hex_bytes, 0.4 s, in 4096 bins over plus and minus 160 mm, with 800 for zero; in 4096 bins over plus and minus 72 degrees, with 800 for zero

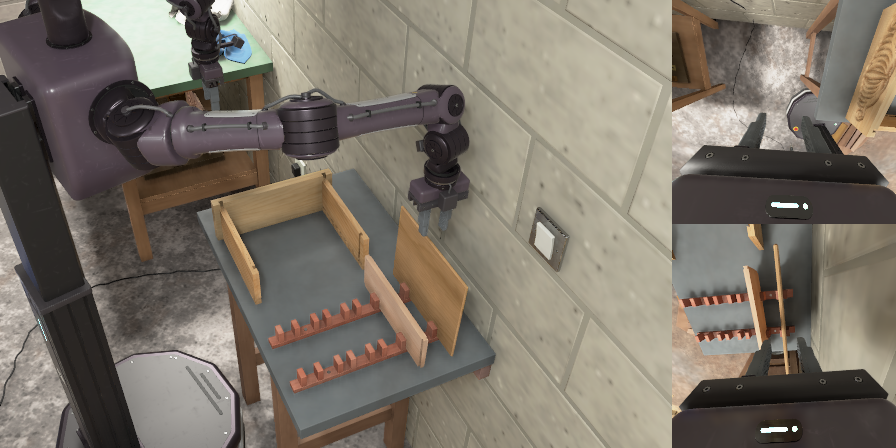R 202 1018 1120, -2 100 -1, 91 3 42, 36. L -318 1046 1633, 0 100 0, 41 0 -91, 50. Base. Camera 1286, 0 67 74, 100 0 0

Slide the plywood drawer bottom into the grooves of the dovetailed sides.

78D806809800800800AB88008008008008008008B3800800800
